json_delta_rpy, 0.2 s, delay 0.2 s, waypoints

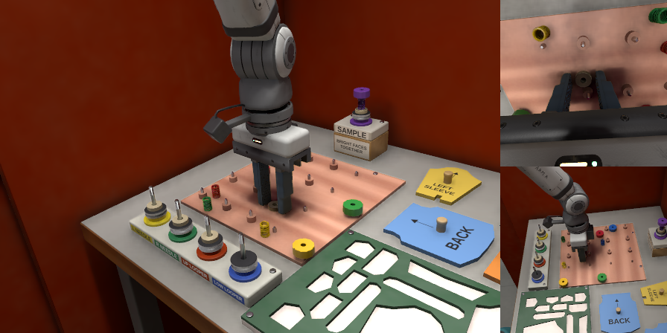R 579 -112 14, 0 0 -100, 53 85 0, 31. Base. Camera 7 -243 368, 86 25 -45, 23 -97 -9

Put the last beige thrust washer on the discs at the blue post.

{"arm": {"position": {"x": 0.0, "y": -0.1, "z": 0.3}, "rotation": {"roll": 0.3, "pitch": -0.4, "yaw": 0.2}, "grip": 0.12}}
